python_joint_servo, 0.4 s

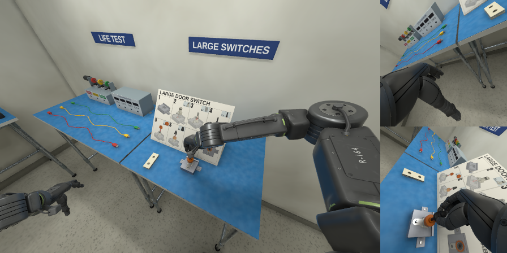R joints 98 42 -111 120 51 -55 69, 500 -87 107, 0 0 -100, 91 42 0, 9, tips 12 29 104, 20 51 105, 4 49 105, -9 36 47, -18 35 43. L joints -11 103 -27 123 32 -27 73, 416 387 36, -1 0 -100, -100 0 1, 81, tips 13 10 103, 18 -89 104, 3 -90 105, -11 -90 102, -24 -88 86. Torso joints 731. Base. Head -10 40. Camera 151 -27 566, 75 -13 -65, -17 -99 -1
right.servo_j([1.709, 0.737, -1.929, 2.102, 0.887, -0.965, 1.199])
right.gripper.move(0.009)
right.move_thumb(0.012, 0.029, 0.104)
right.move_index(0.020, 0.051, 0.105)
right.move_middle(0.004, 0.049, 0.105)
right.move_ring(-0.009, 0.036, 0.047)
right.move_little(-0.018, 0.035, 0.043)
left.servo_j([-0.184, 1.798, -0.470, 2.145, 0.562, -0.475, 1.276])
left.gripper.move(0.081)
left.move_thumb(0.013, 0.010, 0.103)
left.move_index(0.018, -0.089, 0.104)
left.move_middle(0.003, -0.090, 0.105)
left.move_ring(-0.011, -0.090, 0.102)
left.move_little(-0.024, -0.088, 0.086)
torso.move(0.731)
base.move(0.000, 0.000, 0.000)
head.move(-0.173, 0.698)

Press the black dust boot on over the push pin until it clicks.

right.servo_j([1.693, 0.740, -1.931, 2.114, 0.830, -0.972, 1.224])
right.gripper.move(0.000)
right.move_thumb(0.013, 0.046, 0.098)
right.move_index(0.018, 0.041, 0.102)
right.move_middle(0.004, 0.040, 0.101)
head.move(-0.174, 0.698)
